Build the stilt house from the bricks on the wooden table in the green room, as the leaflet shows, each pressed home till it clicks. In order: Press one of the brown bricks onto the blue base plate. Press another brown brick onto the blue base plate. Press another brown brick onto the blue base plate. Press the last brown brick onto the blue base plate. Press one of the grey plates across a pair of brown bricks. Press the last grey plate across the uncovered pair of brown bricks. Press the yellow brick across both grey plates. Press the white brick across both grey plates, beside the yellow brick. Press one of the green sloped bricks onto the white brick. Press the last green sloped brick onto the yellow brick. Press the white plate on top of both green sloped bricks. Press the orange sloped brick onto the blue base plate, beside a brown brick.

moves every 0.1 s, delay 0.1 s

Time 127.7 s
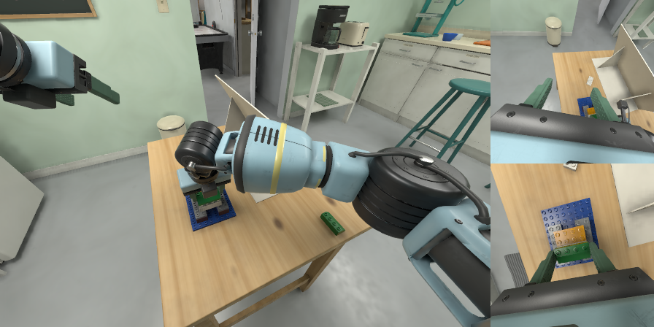C542 R473601330488595529592500538062e553549289 L429535335498567574600500504074e366531264

R499503500
R499504500
R500508500e500500500
R500511500
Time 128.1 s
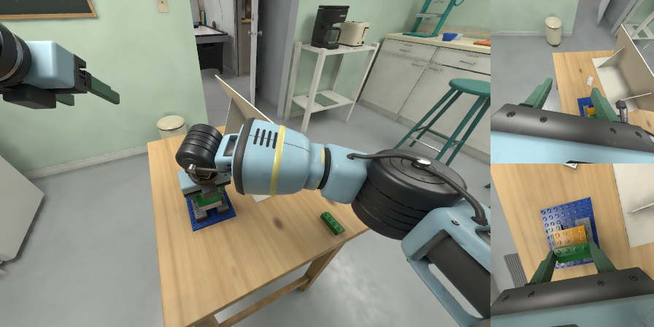C542 R473602330488595530592500539062e553549290 L429535335498567574600500504074e366531265

R500514500
R500517500
R500516500
R500516500498500500500
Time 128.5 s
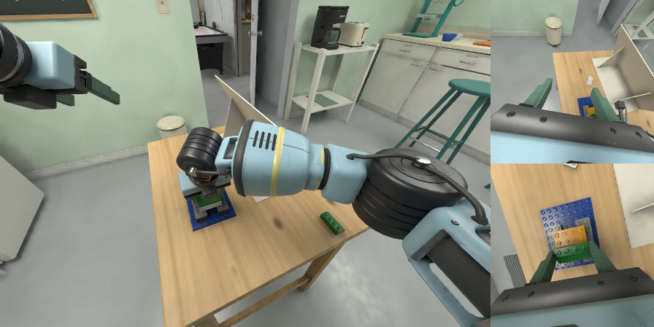C542 R473603330487594531592500538063e553549290 L429535335497567574600500504074e366531265

hold
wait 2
R500509500
R500503500498500499511
R500501500
